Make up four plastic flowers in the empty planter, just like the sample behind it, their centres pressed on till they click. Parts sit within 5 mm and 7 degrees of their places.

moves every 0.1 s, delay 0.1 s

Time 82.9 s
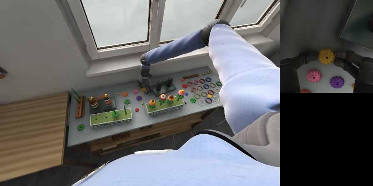C556 R511727416500600499563500423045t500465659i515533660m485533660e588571383 E485555

hold
Rt500503499i500497500m500497500
hold
hold
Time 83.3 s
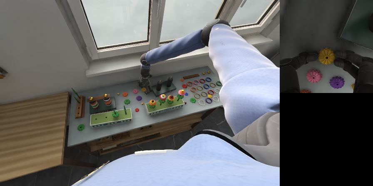C556 R511727416500600500563500423044t500466658i515533660m485533660e588571383 E485555

R500491499
R500482499
R499470499
R499461497e508476501
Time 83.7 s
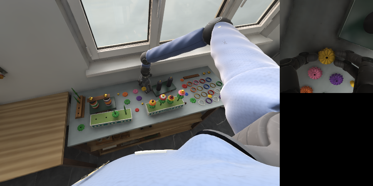C556 R511721416500600500563500423044t500466658i515533660m485532660e590567382 E485555

R497451495
R495444494
R491443490
R489444485
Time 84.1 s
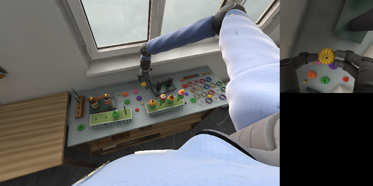C556 R509699414499600500563501422044t500466658i515533660m485532660e595554382 E485555

R485446480
R480449475e496471501
R475456469
R471462465
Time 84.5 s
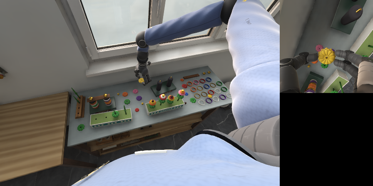C556 R502679404499600501563501422044t500466658i515533660m485532660e595542382 E485555

R468469460
R466476457
R465484456e471494507
R464489455e466497507
